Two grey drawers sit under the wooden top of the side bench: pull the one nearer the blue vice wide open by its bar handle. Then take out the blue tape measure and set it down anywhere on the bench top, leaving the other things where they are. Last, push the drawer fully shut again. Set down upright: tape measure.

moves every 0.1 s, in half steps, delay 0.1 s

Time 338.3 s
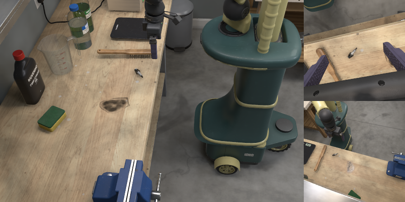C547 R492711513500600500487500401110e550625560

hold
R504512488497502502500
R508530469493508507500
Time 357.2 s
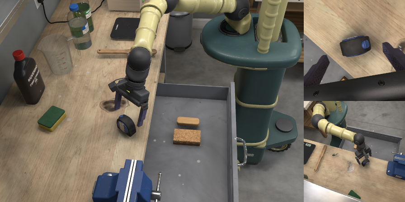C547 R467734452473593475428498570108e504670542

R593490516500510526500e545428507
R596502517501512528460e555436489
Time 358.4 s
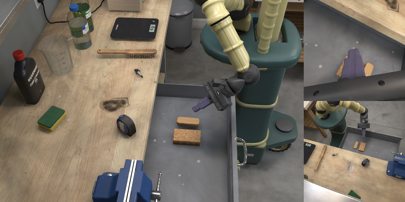C547 R531746462418557490462461584000e545661510

R594534513501512528500e595558425
R597532514502510525500e621546437
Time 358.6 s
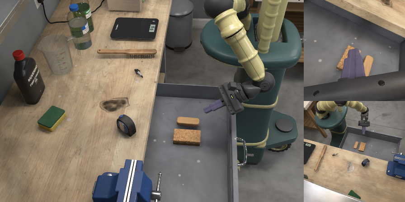C547 R541750463412547494471457585000e555667501

R600526512501510523500e632540451
R602522508500510522500e634542464
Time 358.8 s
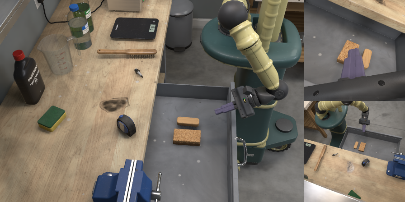C547 R549753464409541496476454586000e563669498

R601528506500508519500e619554471
R594534506499506517500
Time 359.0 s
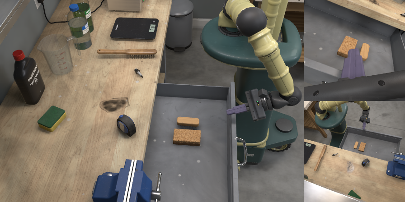C547 R563756466405531501485453587000e584677493

R569560504501506513500
R542586502501504509500e536600475
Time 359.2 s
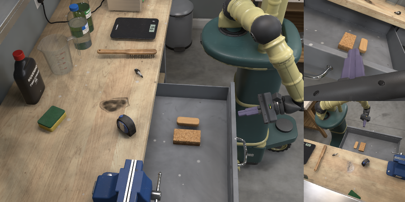C547 R571759466404526502489452587000e589681491

R513600501
R494598502
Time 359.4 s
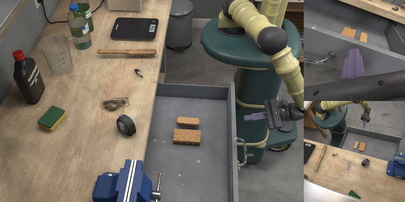C547 R577772466403522504493451587000e594698487

R481576503e507556493
R467550504
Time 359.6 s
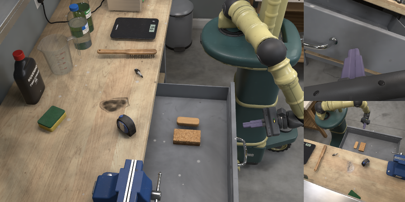C547 R575782467403522504493451587000e595705487

R458524505
R452508507
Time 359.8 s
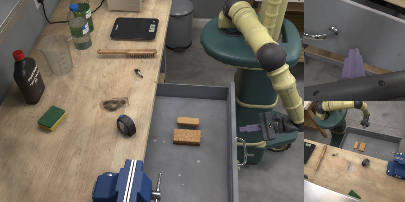C547 R571786467403522504493451587000e593706486

R443500508
R428498510
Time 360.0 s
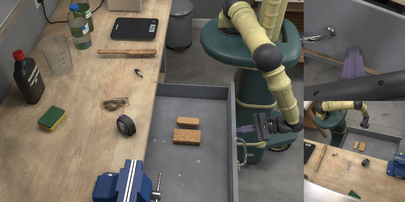C547 R567787468403522504492452587000e589705486

R406498513
R393498514
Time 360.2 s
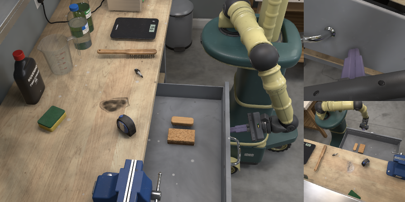C547 R558787469403523504492452587000e583703486

R387498516
R388498515
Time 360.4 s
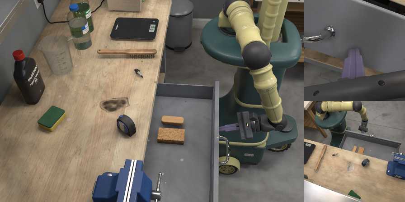C547 R546787471403523504492452587000e575701486

R390498513
R390500513
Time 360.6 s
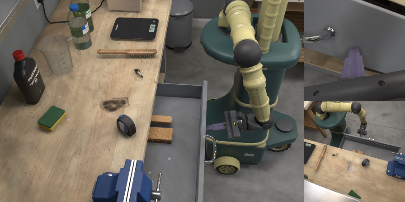C547 R534787472403523504492452587000e568699487

R390500513
R390500513
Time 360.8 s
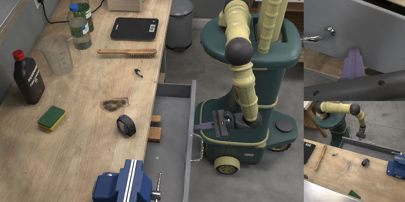C547 R522787474403523504492452587000e560698489

R394500513e426496521
R399498512e431496523
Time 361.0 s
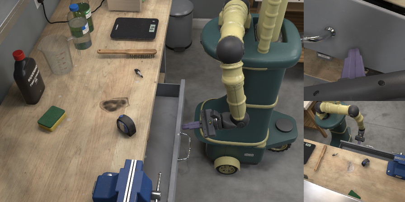C547 R510787475403523504492452587000e552698491

R408498512
R421498510
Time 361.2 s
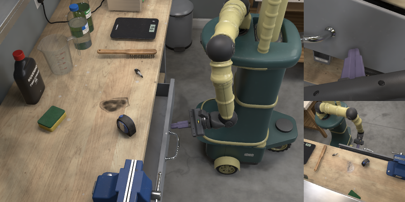C547 R499787477403523504492452587000e546697493

R428500510
R433500510
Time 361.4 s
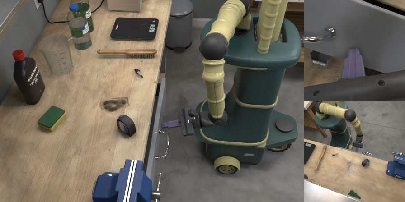C547 R493787477403523504492452587000e544697494

R439500508
R449500506
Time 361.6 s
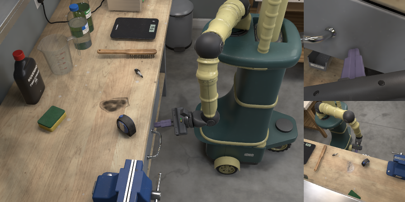C547 R485787478403522504492452587000e539697496

R460500504
R465500505
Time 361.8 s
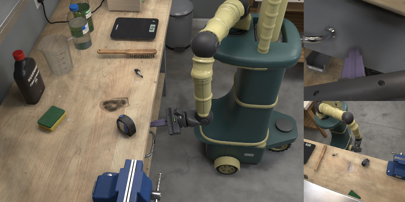C547 R479787479403522504492452587000e536697497

R467500504
R472500504
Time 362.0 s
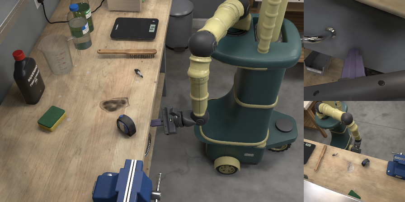C547 R476787480403522504492452587000e534698499

R483498504
hold
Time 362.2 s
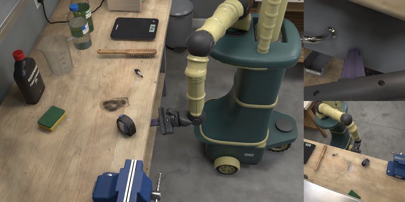C547 R473787480403522504492452587000e533698499

hold
R516496499
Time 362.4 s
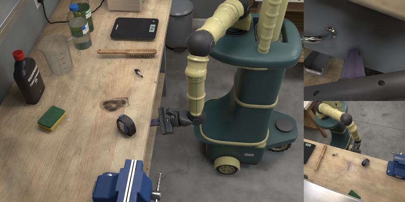C547 R473787480403523504492452587000e533698499

R546492497500502500540
R581490493500500500540e545488478
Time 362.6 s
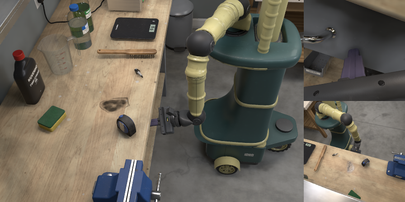C547 R476786480403523504492452587000e535697498

R596488491500500500540e553490475
R586490493500500500540e545492481
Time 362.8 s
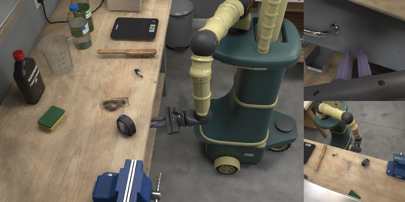C547 R482785479403523504492452587023e538696497

R559492496500500500538e532496487
R532496498e519498493
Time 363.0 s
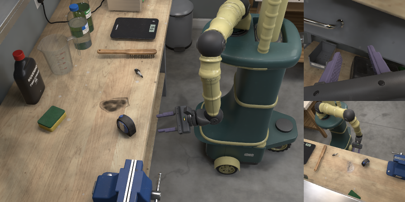C547 R494784478403523504492452587073e545694494

hold
hold
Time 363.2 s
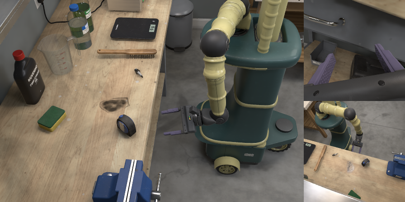C547 R497784478403523504492452587080e545694494

hold
hold
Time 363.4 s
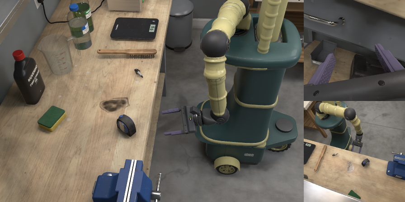C547 R496784478403523504492452587080e545694494

hold
hold
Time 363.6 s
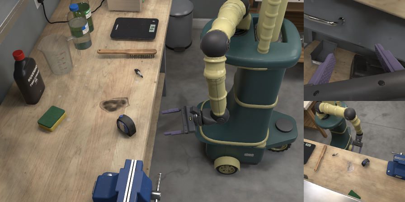C547 R496784478403523504492452587080e545694494

hold
hold
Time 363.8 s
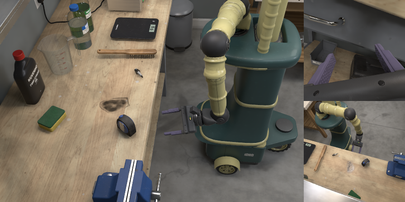C547 R496784478403523504492452587080e545694494

hold
hold
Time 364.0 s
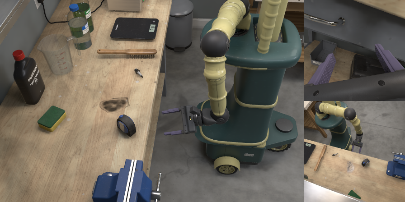C547 R496784478403523504492452587080e545694494

done
